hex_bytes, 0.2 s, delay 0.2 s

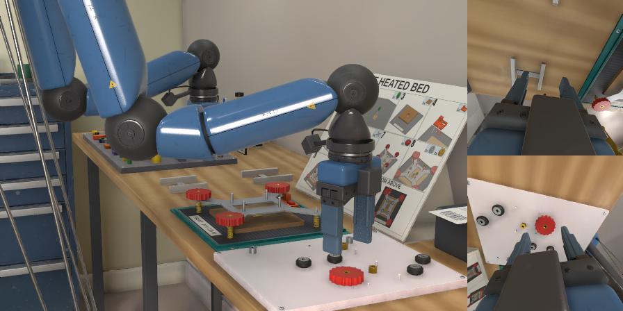R 170 340 1017, 0 100 0, -72 0 -70, 64. L -70 330 1609, 0 100 0, 37 0 -93, 64. Base. Camera 405, 0 20 98, 100 0 0

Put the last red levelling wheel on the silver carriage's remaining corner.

7F58048CA80080080053180080080080080080051E800800800
